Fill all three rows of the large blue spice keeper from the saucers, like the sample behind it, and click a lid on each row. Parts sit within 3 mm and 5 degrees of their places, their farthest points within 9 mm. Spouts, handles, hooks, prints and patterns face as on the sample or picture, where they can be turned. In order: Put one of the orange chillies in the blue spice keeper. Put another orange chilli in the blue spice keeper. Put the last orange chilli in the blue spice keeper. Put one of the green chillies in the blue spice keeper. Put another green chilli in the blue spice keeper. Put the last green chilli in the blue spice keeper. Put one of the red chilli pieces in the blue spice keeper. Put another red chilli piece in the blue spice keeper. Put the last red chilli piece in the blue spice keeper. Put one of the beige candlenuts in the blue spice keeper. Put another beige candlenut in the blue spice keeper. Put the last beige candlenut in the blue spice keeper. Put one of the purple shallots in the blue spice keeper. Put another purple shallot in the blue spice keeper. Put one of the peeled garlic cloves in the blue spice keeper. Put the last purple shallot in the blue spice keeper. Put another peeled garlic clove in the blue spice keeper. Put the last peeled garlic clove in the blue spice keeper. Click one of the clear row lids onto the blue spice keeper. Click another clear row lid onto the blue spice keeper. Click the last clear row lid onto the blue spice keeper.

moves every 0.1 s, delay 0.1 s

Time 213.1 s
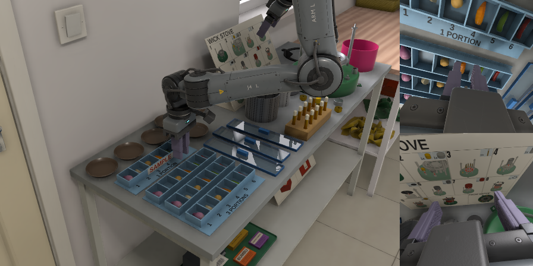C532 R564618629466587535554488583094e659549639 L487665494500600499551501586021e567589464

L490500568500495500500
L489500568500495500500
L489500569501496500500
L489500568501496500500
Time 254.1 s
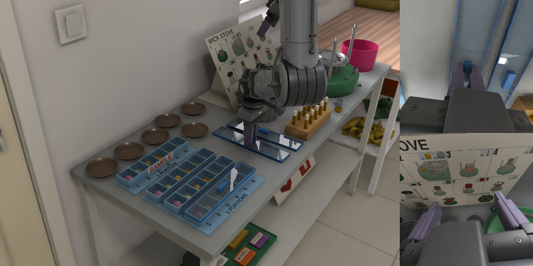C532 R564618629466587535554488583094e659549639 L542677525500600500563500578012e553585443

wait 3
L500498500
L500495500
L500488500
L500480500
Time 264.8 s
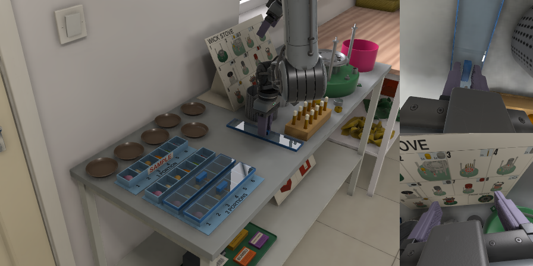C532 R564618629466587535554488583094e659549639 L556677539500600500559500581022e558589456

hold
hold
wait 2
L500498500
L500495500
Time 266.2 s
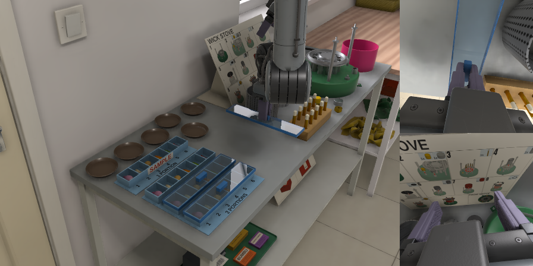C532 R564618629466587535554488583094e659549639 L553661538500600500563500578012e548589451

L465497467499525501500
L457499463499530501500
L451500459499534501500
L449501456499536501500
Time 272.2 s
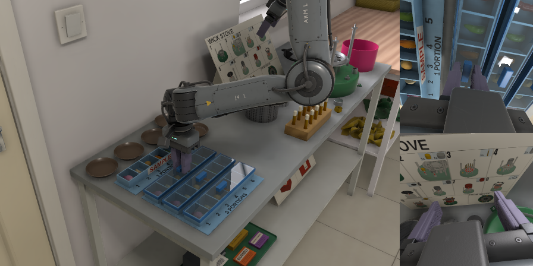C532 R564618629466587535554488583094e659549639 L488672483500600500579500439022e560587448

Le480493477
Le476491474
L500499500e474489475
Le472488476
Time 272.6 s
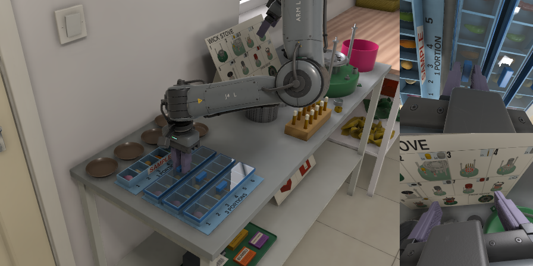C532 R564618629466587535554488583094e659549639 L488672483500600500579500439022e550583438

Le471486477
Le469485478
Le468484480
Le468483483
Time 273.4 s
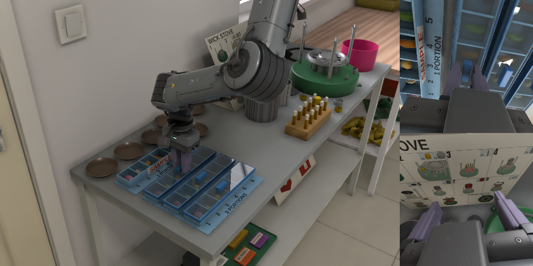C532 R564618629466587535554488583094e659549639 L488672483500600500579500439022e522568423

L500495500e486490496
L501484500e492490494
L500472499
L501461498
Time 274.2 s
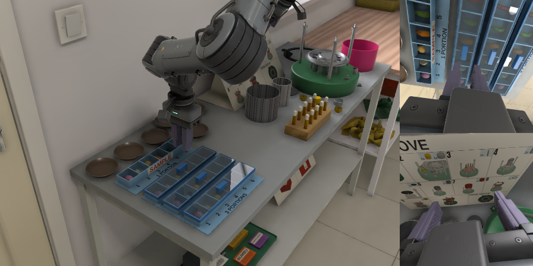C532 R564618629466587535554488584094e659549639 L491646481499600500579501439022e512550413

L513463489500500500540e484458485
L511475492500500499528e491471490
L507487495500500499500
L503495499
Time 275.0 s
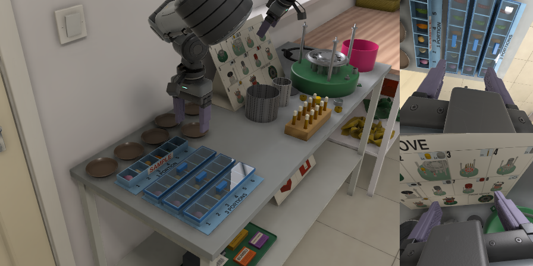C532 R564618629466587535554488583094e659549639 L496632477500600500579500439070e507537408

hold
hold
hold
hold
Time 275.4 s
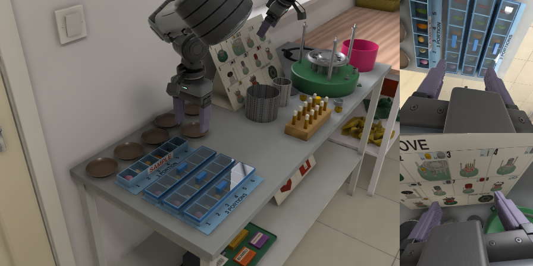C532 R564618629466587535554488583094e659549639 L496632477500600500579500439070e507537408

hold
hold
hold
hold
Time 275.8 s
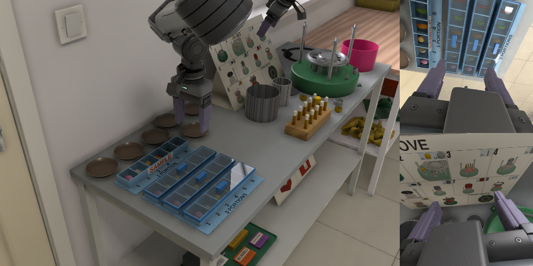C532 R564618629466587535554488583094e659549639 L496632477500600500579500439070e507537408

done
